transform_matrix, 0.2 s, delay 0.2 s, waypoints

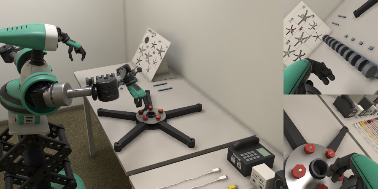R 568 -145 85, 1 1 -100, 42 -91 -1, 40, tips 15 20 125, 23 77 126, 6 73 125, -10 40 65, -21 39 59. L 352 468 189, 0 0 -100, -97 25 0, 52, tips 15 -13 124, 24 -81 126, 6 -80 125, -10 -40 66, -21 -39 60. Base. Camera 34 -1570 954, 31 83 -46, 93 -37 -3
right matrix: 0.908 0.418 0.010 0.568 0.418 -0.908 0.013 -0.145 0.015 -0.008 -1.000 0.085; gripper: 0.040; thumb: 0.015 0.020 0.125; index: 0.023 0.077 0.126; middle: 0.006 0.073 0.125; ring: -0.010 0.040 0.065; little: -0.021 0.039 0.059
left matrix: -0.250 -0.968 0.001 0.352 -0.968 0.250 0.003 0.468 -0.003 -0.001 -1.000 0.189; gripper: 0.052; thumb: 0.015 -0.013 0.124; index: 0.024 -0.081 0.126; middle: 0.006 -0.080 0.125; ring: -0.010 -0.040 0.066; little: -0.021 -0.039 0.060
base: 0.000 0.000 0.000

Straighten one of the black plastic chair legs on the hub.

right matrix: 0.907 0.422 0.010 0.568 0.422 -0.907 0.010 -0.145 0.013 -0.005 -1.000 0.119; gripper: 0.039; thumb: 0.014 0.019 0.124; index: 0.024 0.075 0.126; ring: -0.010 0.040 0.066; little: -0.021 0.039 0.060
left matrix: -0.250 -0.968 0.002 0.351 -0.968 0.250 0.003 0.467 -0.003 -0.001 -1.000 0.189; ring: -0.010 -0.041 0.065; little: -0.022 -0.040 0.059
base: 0.001 0.000 0.000
